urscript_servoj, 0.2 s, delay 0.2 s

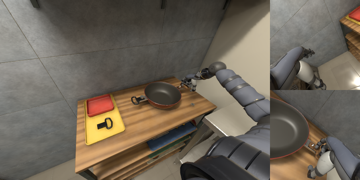R joints -20 73 37 87 79 -68 -9, 451 -625 99, 0 0 -100, 100 -7 0, 42, tips 16 9 117, 15 88 124, 6 44 75, -10 40 66, -21 39 60. L joints -5 70 55 125 84 -107 19, 351 447 256, 0 0 -100, -100 0 0, 96, tips 15 12 123, 21 -106 124, 4 -106 125, -13 -107 122, -28 -104 102. Torso joints 664. Base. Head -27 39. Camera 127 -39 527, 69 -35 -63, -45 -89 0
servoj([-0.3465, 1.2821, 0.6435, 1.5169, 1.3783, -1.1949, -0.1629]) # right
rq_move(145) # right
set_thumb([0.016, 0.009, 0.117]) # right
set_index([0.015, 0.088, 0.124]) # right
set_middle([0.006, 0.044, 0.075]) # right
set_ring([-0.010, 0.040, 0.066]) # right
set_little([-0.021, 0.039, 0.060]) # right
servoj([-0.0951, 1.2222, 0.9662, 2.1865, 1.4694, -1.8731, 0.3348]) # left
rq_move(0) # left
set_thumb([0.015, 0.012, 0.123]) # left
set_index([0.021, -0.106, 0.124]) # left
set_middle([0.004, -0.106, 0.125]) # left
set_ring([-0.013, -0.107, 0.122]) # left
set_little([-0.028, -0.104, 0.102]) # left
set_torso([0.664])
set_base([0.000, 0.000, 0.0000])
set_head([-0.4703, 0.6809])

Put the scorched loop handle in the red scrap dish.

servoj([-0.2720, 1.6314, 0.1539, 1.3430, 1.7760, -0.8297, -0.1962]) # right
rq_move(190) # right
set_thumb([0.017, 0.020, 0.107]) # right
set_index([0.017, 0.075, 0.108]) # right
set_middle([0.006, 0.043, 0.075]) # right
servoj([-0.0950, 1.2217, 0.9668, 2.1868, 1.4697, -1.8740, 0.3348]) # left
set_base([0.000, 0.000, 0.0001])
